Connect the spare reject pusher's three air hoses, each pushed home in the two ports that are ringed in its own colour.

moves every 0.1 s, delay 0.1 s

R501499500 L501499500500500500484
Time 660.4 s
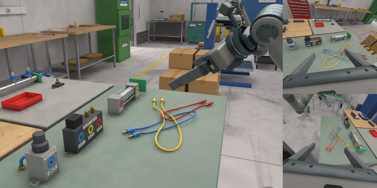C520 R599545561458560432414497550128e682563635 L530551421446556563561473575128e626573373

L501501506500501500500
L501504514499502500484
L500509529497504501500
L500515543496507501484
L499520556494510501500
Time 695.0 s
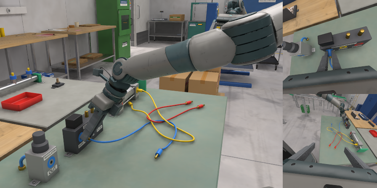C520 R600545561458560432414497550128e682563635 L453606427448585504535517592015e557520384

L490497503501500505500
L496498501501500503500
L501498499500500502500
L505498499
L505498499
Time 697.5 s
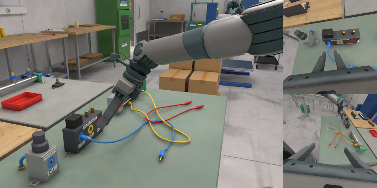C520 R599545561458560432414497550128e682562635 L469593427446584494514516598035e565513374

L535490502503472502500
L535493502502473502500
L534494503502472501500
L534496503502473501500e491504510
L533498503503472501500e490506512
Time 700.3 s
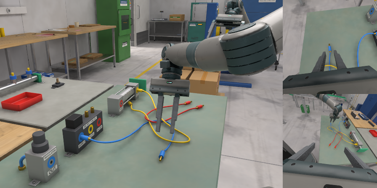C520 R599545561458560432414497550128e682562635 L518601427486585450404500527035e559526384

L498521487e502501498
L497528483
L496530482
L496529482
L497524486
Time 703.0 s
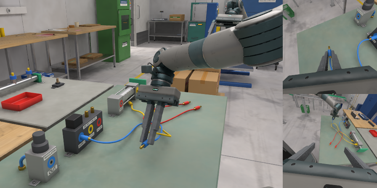C520 R599545561458560432414497550128e682562635 L502600408474581447418510556015e564518376

L471494480491525497500
L472496480491525497500
L472498480492525497500
L472498480492524496500
L472498481492524496500
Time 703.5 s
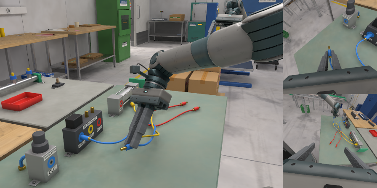C520 R599545561458560432414497550128e682562635 L490598400461576448440522577015e566515373

L473498481491524496500
L473499482491525497500
L473499482491525497500
L472499482492525497500
L470500483492524496500
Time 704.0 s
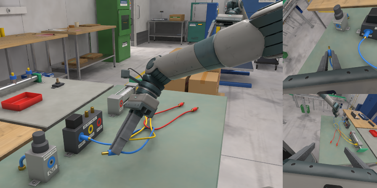C520 R599545561458560432414497550128e682562635 L479598393450573454469534589015e569513370

L469501485492524496500
L467503488491525496500
L465505490491525497500
L463507494491525497500
L462509498492524497500
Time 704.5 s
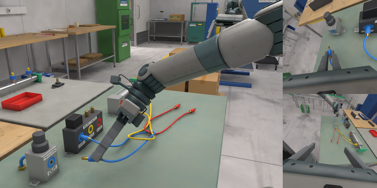C520 R599545561458560432414497550128e682562635 L467600387441572464500545590014e570512369

L464509502493521497500e486510515
L467509504494518498500
L473508506495513498500
L479507506497509499500
L487504505
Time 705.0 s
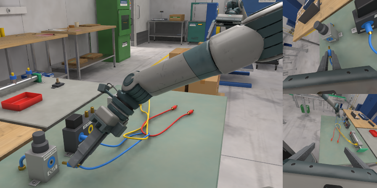C520 R599545561458560432414497550128e682562635 L453604387435572474525552582014e566516373

hold
hold
hold
hold
L499499501500501501500
L496499503500502502500
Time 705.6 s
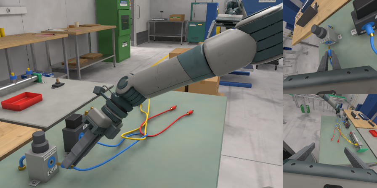C520 R599545561458560432414497550128e682562635 L449605389435572476529553580014e564517376

L491499504
L488498505
L486498506
L485498506
L485498506
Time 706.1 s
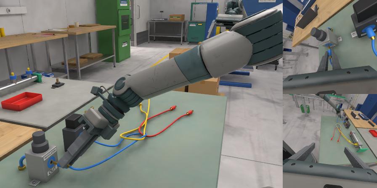C520 R599545561458560432414497550128e682562635 L446605390433571477529553580014e562519378

L484498507500501501500
L483497507501501502500
L481497508501502504500
L481497508501502504500
L480497508501503505500
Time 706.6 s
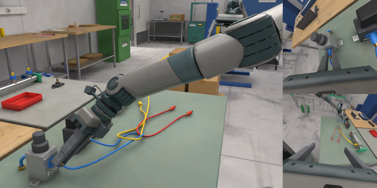C520 R599545561458560432414497550128e682562635 L441606391434571477530553580014e559522383

L481497507
L485497506
L491497504501501503500
L497497501501501502500
L502497500501500501500
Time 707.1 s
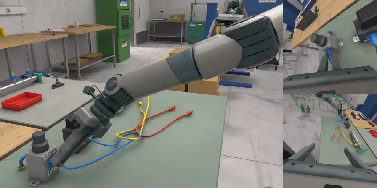C520 R600545561458560432414497550128e682562635 L440606392433571477530553579014e558522384

L505498499500500501500
L505498500
hold
hold
hold
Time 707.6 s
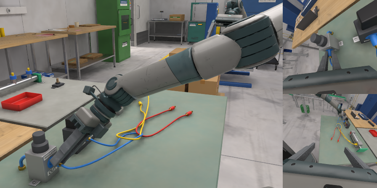C520 R599545561458560432414497551128e682562635 L440606392433571477529553579014e559521382

L504497501
hold
L505497501500500500520
L504498501
hold
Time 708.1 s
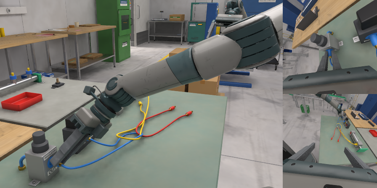C520 R599545561458560432414497550128e682562635 L441606392433571477529553580029e559521382

L500499501
L499499501
hold
L502497500
L509492502
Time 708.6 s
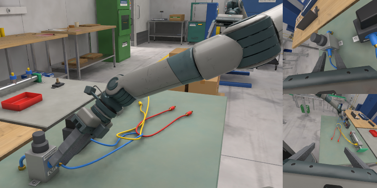C520 R599545561458560432414497550128e682562635 L441606392433571477529553580034e559521382

L516485505
L525477513501501499500
L533471522501503498500
L539469536502506497500
L542471548504509496500
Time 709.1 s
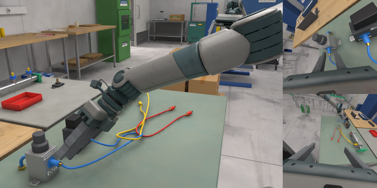C520 R599545561458560432414497550128e682562635 L447600395433571478530553580034e563517377

L541478560505512494500
L539485568505514493500e504489494
L536491573506516492500e498495501
L534496576506516492500e493497506
L532497578507517492500
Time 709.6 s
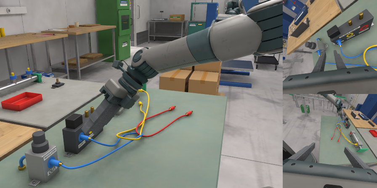C520 R599545561458560432414497550128e682562635 L461593416436576491545546577034e567511372

L532499578507518492500
L532499578507519491500
L533499578507519491500
L532498578507519491500
L533498578507519491500
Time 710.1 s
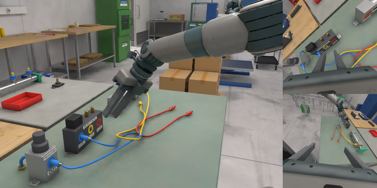C520 R599545561458560432414497550128e682562635 L473593445445583512566534567034e563512375

L533498577507519491500
L534498577507519491500
L534498576507519491500e479508529
L533497576507518491500
L533498576507518491500
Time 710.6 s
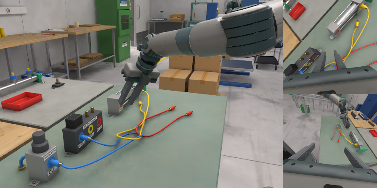C520 R599545561458560432414497550128e682562635 L486592478463587533585518549034e555516386

L533499576507517492500
L531503575507516493500
L528507572506515493500
L523514564505513494500
L517519554504511495500
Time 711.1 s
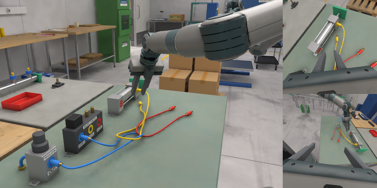C520 R599545561458560432414497550128e682562635 L497594506481586547595505530034e547523401

L511520540503508497500
L506518527502505498500
L503512515
hold
hold
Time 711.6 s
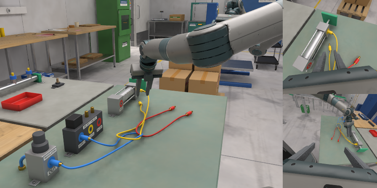C520 R599545561458560432414497550128e682562635 L501601520489585551598500521034e545528410

hold
hold
L500505503
L500511507501500500500
L499521512e497510516
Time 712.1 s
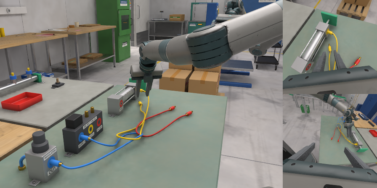C520 R599545561458560432414497550128e682562635 L500602520489585551598500521034e545528410

L498528516
L497531518
L497529517
L498523514
L499517511
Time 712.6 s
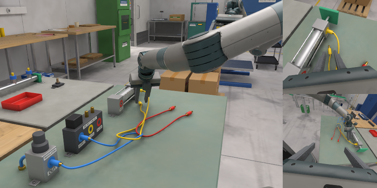C520 R599545561458560432414497550128e682562635 L499613527489585552598500521034e544534418

hold
L501505504
hold
L501500500500499500466
hold
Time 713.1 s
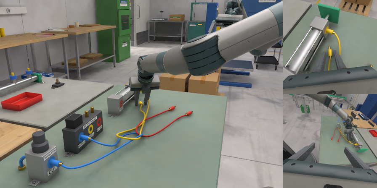C520 R599545561458560432414497550128e682562635 L499616529489585552598500521034e544536420

hold
L501499499500500500500
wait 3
L501499500
hold
L500495497
L499488493
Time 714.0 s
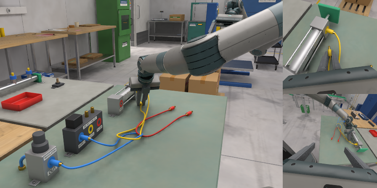C520 R599545561458560432414497550128e682562635 L499616529489585552598500522015e544536420

L497478484500498500500
L494466475500495500500
L490459464500491500500
L487456453500486500500
L484462443500482500500
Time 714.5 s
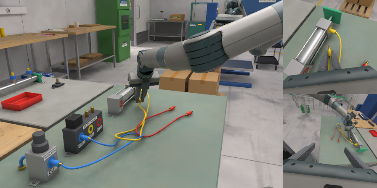C520 R599545561458560432414497550128e682562635 L497608522486585551597500526015e544531414

L482471435500479500500
L481481430500477500500
L480489427500476500500e520482456
L480495426500475500500e520483460
L479498426500475500500
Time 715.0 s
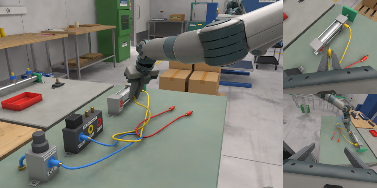C520 R599545561458560432414497550128e682562635 L490597498473585546586500551015e550523395

L480500426500475500500
L480500426500474500500
L480500425499474500500
L480500425499475501500
L480501426499476501500
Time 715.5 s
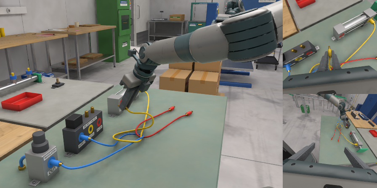C520 R599545561458560432414497550128e682562635 L481598470460585535565499576015e559517381

L479503427500478501500
L478508434500480500500
L477513446500484500500
L479516462499488500500
L482517478
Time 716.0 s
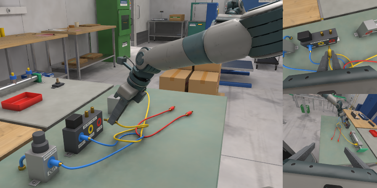C520 R599545561458560432414497550128e682562635 L473600443452585522540499592015e565514374

L488514490499496501500
hold
L498503499
hold
hold
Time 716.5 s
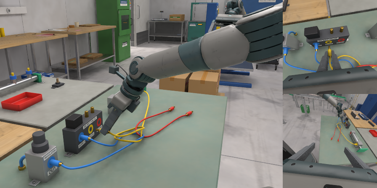C520 R599545561458560432414497550128e682562635 L468605438450585518534500594015e564517376

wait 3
L501498501
hold
hold
L499498503500499500500e495499505
L496498504500498500500
L492498506
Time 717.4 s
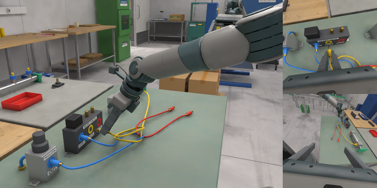C520 R599545561458560432414497550128e682562635 L467605438450585518534500594015e563517376

L488499506
L486499506
L485499506
L484498507
L484498507500500501500
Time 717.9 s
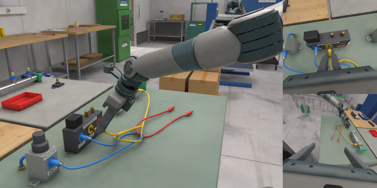C520 R599545561458560432414497550128e682562635 L462605440450585517532500595015e560519381

L483497508501500502500
L481497508501500504500
L481497508502500505500
L479497508
L482497507502500505500
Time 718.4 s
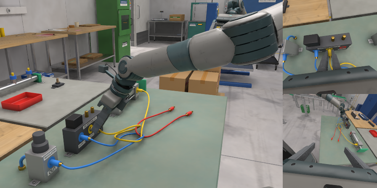C520 R600545561458560432414497550128e682562635 L459605441451585517532500595015e558520384

hold
L490497504501500504500
L496497502501500503500
L501497500501500502500
L504498500501500501500
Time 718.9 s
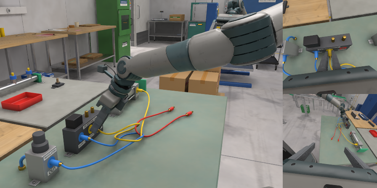C520 R599545561458560432414497550128e682562635 L459606441451586517533500594015e558520384

L505498500
hold
hold
hold
L504497502500500500500
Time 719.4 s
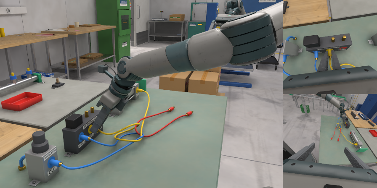C520 R599545561458560432414497550128e682562635 L459606441450585517533500594015e558520383

hold
hold
hold
L504497501500500500520
hold
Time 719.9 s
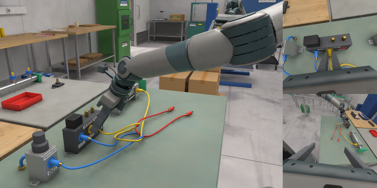C520 R599545561458560432414497550128e682562635 L459606441450585517532500595015e558520383

L503497501
hold
hold
L501499500
L506492499
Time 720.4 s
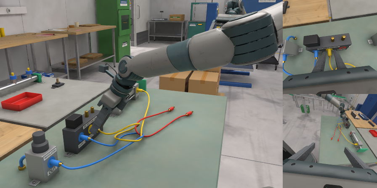C520 R599545561458560432414497550128e682562635 L459605441450585517532500595035e558520383

L513484498
L522473500500502500500
L530466504500505500500
L536465512500512500500
L540469520500518500500
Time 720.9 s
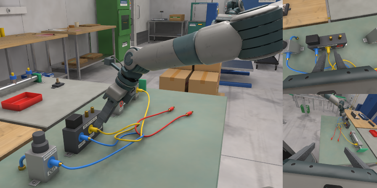C520 R599545561458560432414497550128e682562635 L465598441451585518535500594035e561516378

L541476527500523500500
L540482532500525500500
L537488534500527500500
L535492535500527499500
L533496535500527499500
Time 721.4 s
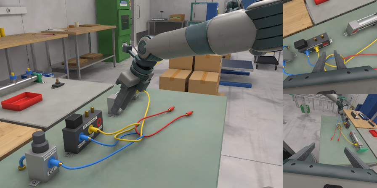C520 R599545561458560432414497550128e682562635 L480590452458585531561501579035e566511372

L532498535500526499500
L531499534500526500500
L530499533500526500500e492501508
L530499532500527500500e491504510
L529499532500527500500e490504511
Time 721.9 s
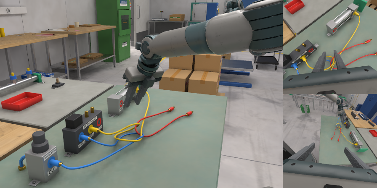C520 R599545561458560432414497550128e682562635 L491590465472586543584501554035e565511373

L530499531499527500500
L530499531499526500500
L530499531499526500500
L530499530500526499500
L530500530500526499500
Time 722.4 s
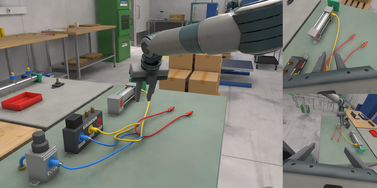C520 R599545561458560432414497550128e682562635 L502590477488586550598501521035e562513377

L530500530500526499500
L531500531500526500500
L531501531500527500500
L532503532500527500500
L532505532500526500500
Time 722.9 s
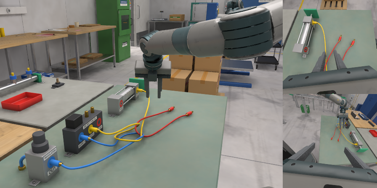C520 R599545561458560432414497550128e682562635 L513591488506586550599501487035e557517384

L533508533499526500500
L532512533499525500500e481513534
L529516530499523500500
L525518526500520500500
L520518519500516499500
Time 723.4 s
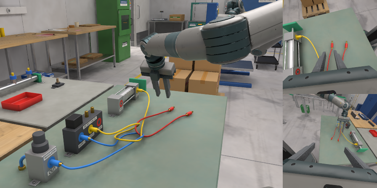C520 R599545561458560432414497550128e682562635 L525596501524587544588500453035e549523397

L515515513500511500500
L509510507500507500500
hold
hold
L502500501
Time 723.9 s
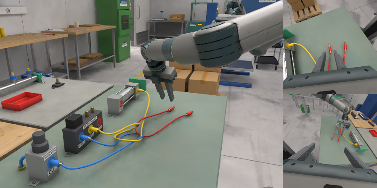C520 R599545561458560432414497550128e682562635 L529600505528586542583500444035e548526402

hold
hold
L501499500
hold
L501499499
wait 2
L502505502
L504512505
